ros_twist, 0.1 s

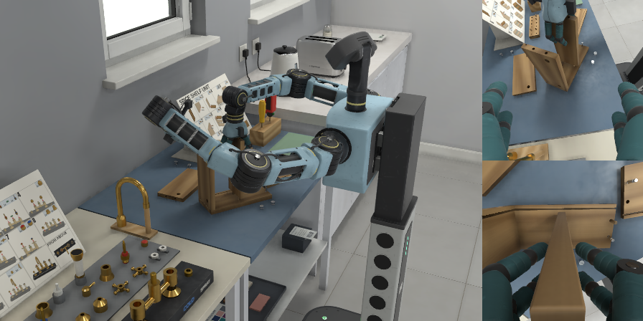R 459 56 1002, 0 0 -100, -58 -81 0, 26, tips 19 -22 131, 19 21 131, -19 21 131, -19 -21 131. L 473 330 1163, 0 -73 -69, -98 15 -16, 112, tips 19 66 132, 19 -66 131, -19 -66 131, -19 66 132. Base. Camera -394 1705 1869, 41 -81 -43, -89 -45 0

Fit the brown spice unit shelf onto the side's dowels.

right_twist: {linear: {x: 0.002, y: -0.001, z: 0.178}, angular: {x: 0.00, y: 0.00, z: 0.00}}
right_gripper: {position: 0.027}
right_thumb: {thumb_x: 0.000, thumb_y: 0.000, thumb_z: 0.000}
right_index: {index_x: 0.000, index_y: 0.000, index_z: 0.000}
right_middle: {middle_x: 0.000, middle_y: 0.000, middle_z: 0.000}
right_ring: {ring_x: 0.000, ring_y: 0.000, ring_z: 0.000}
left_twist: {linear: {x: 0.000, y: 0.000, z: 0.000}, angular: {x: 0.00, y: 0.00, z: 0.00}}
left_gripper: {position: 0.112}
left_thumb: {thumb_x: 0.000, thumb_y: 0.000, thumb_z: 0.000}
left_index: {index_x: 0.000, index_y: 0.000, index_z: 0.000}
left_middle: {middle_x: 0.000, middle_y: 0.000, middle_z: 0.000}
left_ring: {ring_x: 0.000, ring_y: 0.000, ring_z: 0.000}
cmd_vel: {linear: {x: 0.000, y: 0.000}, angular: {z: 0.00}}
